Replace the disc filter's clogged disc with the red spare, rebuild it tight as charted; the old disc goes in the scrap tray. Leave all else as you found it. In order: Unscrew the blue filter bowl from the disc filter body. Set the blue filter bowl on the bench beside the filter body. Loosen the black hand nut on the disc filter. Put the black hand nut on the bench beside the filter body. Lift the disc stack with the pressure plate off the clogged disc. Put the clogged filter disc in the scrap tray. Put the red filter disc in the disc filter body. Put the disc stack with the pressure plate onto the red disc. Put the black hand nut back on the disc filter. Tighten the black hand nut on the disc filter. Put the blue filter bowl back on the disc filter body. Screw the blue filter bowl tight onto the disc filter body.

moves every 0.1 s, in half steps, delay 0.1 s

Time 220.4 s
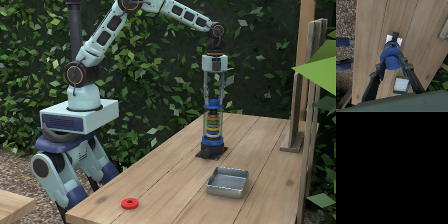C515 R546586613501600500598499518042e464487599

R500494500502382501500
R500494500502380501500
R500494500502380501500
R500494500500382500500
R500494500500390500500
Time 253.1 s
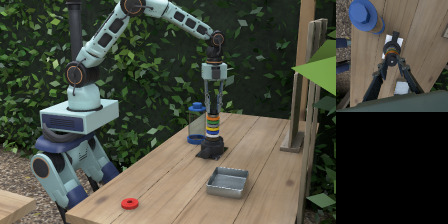C515 R546594613501600499598499518030e467489597

R500492500502382501500
R500492500502380501500e503518461
R500492500502378501500e506520460
R500492500502378501500e505520462
R500492500502388501500
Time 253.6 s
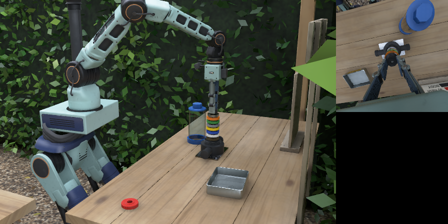C515 R546594613500600500527500596030e468494587

R500492500502430501500
R500492500503474499500
hold
hold
R500492500500502500517
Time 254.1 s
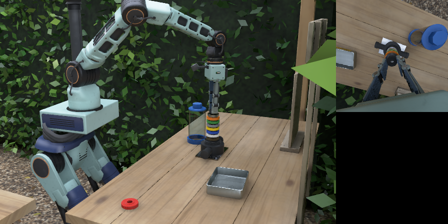C515 R546594613500600500485500599030e469496582

hold
hold
hold
R497504501502508501519
R498502499500550500500
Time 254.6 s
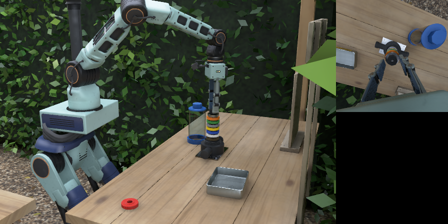C515 R546593612500600500486500599049e468496582

R500502500500594500500
R501500503500614500500
R499500502500620500500
R500500500498622499500
R498500499497618501500
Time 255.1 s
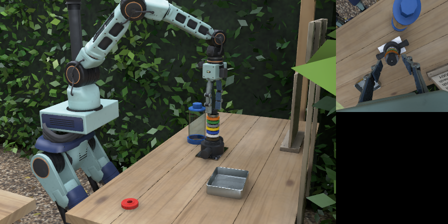C515 R546593613500600500570499571066e467492589

R500500500499620502500
R500500500500620500500
R500502500498620499500
R500500500497620501500
R500500500499618502500
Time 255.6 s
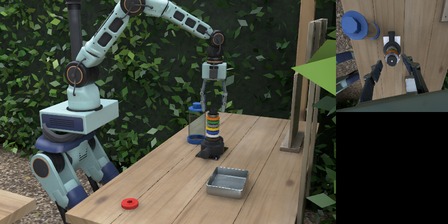C515 R546594613501600500595500468066e467489598

R500500500500618500500
R500500500498620499500
R499500502497618501500
R500502500499620502500
R500502500500618500500
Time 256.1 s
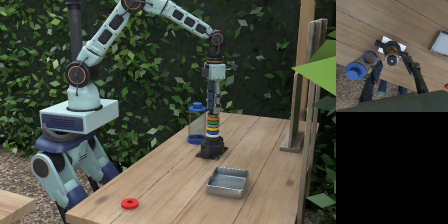C515 R546594613500600500512500401066e466487606

R500500500498618499500
R500500500498620499500
R500500500498620499500
R500500500500620500500
R499500502500618500500
